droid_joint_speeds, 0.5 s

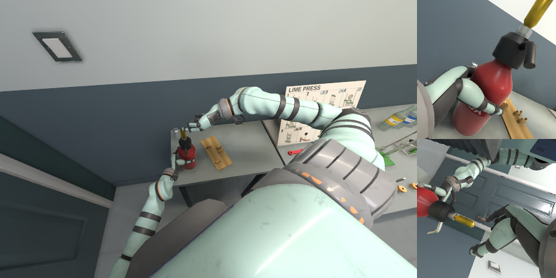R joints 2 75 -6 135 116 -37 -95, 376 -202 308, 80 34 -49, -36 93 5, 44, tips 12 0 104, 12 77 106, 5 36 62. L joints 13 -2 -45 80 -155 13 -125, 385 -178 97, -1 -96 -27, -100 1 0, 73, tips 12 -2 106, 19 -88 102, 6 -87 106. Torso joints 327. Base. Head -36 52. Camera 76 -47 668, 46 -36 -81, -59 -81 3

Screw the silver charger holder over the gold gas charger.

[1.06, -0.01, -0.78, -0.51, -0.18, -0.23, 1.08, 0.46, 0.000, 0.000, 0.000, 0.000, 0.000, 0.000, 0.000, 0.000, 0.000, 0.00, 0.00, 0.00, 0.00, 0.00, 0.00, 0.00, 0.29, 0.000, 0.000, 0.000, 0.000, 0.000, 0.000, 0.000, 0.000, 0.000, 0.000, 0.000, 0.000, 0.000, 0.00, 0.00]
